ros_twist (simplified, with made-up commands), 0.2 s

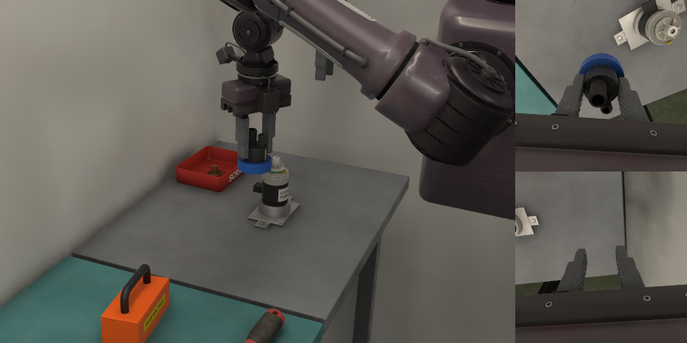R 443 -366 221, 0 0 -100, 0 -100 0, 34. L 439 -25 176, 0 0 -100, -51 -86 0, 38. Base. Camera -57 1058 668, 38 -83 -41, -91 -42 3

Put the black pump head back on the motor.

right_twist: {linear: {x: 0.001, y: -0.002, z: -0.001}, angular: {x: 0.00, y: 0.00, z: 0.00}}
right_gripper: {position: 0.034}
left_twist: {linear: {x: 0.009, y: -0.191, z: -0.002}, angular: {x: 0.01, y: 0.01, z: 0.04}}
left_gripper: {position: 0.029}
cmd_vel: {linear: {x: 0.000, y: 0.000}, angular: {z: 0.00}}
